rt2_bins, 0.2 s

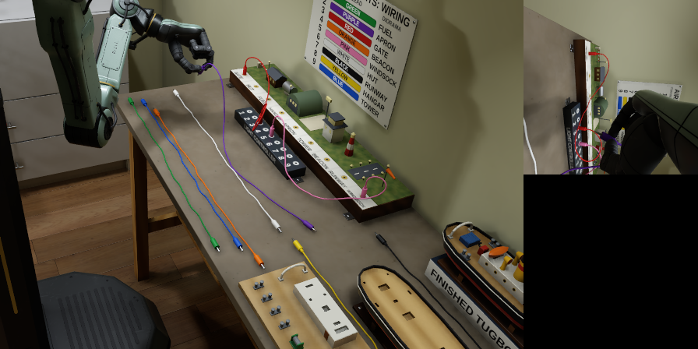R 466 178 170, 29 -76 -58, 95 29 10, 0, tips 22 44 128, 25 66 131, 8 54 76, -13 52 67. Base. Camera -91 -1141 916, 41 69 -60, 89 -44 10

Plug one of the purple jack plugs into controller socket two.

0 166 110 128 106 123 142 255 128 128 128 128 128 128 128 128 128 128 128 128 128 128 128
